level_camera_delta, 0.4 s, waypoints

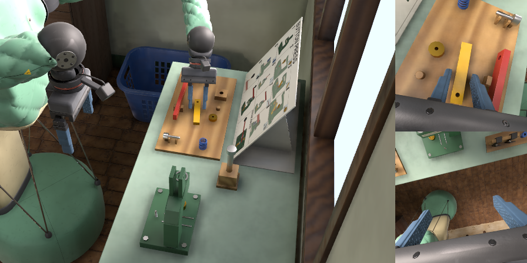R -233 751 731, 0 100 0, -19 0 -98, 110. L 28 1092 1173, -3 82 -57, -100 -1 4, 34. Base. Camera 1122, 2 72 69, 100 -3 0

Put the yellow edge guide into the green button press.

R500500500500500500500 L501496500500499499466 B500500500
